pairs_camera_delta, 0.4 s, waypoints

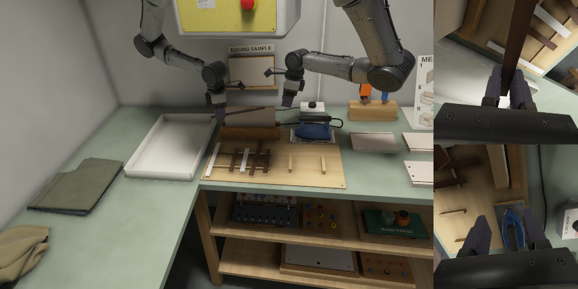R 285 -179 1218, -9 78 62, 22 -60 77, 50. L 14 -122 1193, 12 81 58, 12 57 -81, 17. Base. Camera 778, -13 -80 -58

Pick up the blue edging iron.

R: position x=+119 y=+30 z=-13 rotation rx=+1.4 ry=-4.2 rz=+5.0 | L: position x=+23 y=-52 z=+51 rotation rx=+2.4 ry=+15.7 rz=+11.3 grip=-17 | base forward=+0 left=+0 turn_left=+0.0
